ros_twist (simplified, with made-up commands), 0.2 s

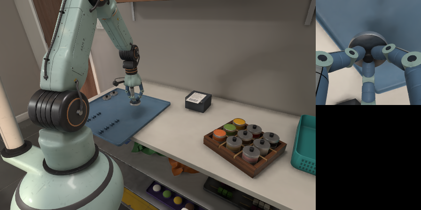R 447 65 124, 0 1 -100, 92 40 1, 9, tips 0 -13 145, 11 6 145, -10 6 145. Base. Camera -316 -475 605, 77 41 -49, 44 -90 -6

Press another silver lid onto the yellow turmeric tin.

twist: {linear: {x: 0.030, y: -0.242, z: 0.000}, angular: {x: 0.00, y: 0.00, z: 0.00}}
gripper: {position: 0.000}
thumb: {thumb_x: 0.000, thumb_y: 0.000, thumb_z: 0.000}
index: {index_x: 0.000, index_y: 0.000, index_z: 0.000}
middle: {middle_x: 0.000, middle_y: 0.000, middle_z: 0.000}
cmd_vel: {linear: {x: 0.000, y: 0.000}, angular: {z: 0.00}}
